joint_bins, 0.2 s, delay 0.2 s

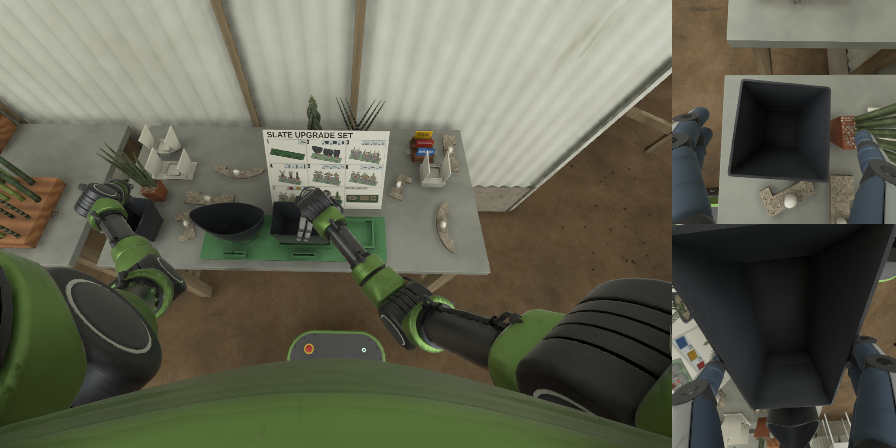R joints -37 14 74 -18 -48 -131, 525 118 128, 0 26 -97, -100 0 0, 124, tips 0 -70 146, 12 71 147, -12 70 147. L joints 47 26 57 26 -40 103, 533 715 164, 5 50 -87, 99 -11 0, 126, tips 0 86 139, 12 -84 140, -12 -84 141. Torso joints 813. Base. Camera 96 4 997, 43 1 -90, 2 -100 0

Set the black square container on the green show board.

128 129 123 127 132 130 220 128 128 128 128 128 128 128 128 128 128 131 116 135 136 120 254 128 128 128 128 128 128 128 128 128 128 128 128 128
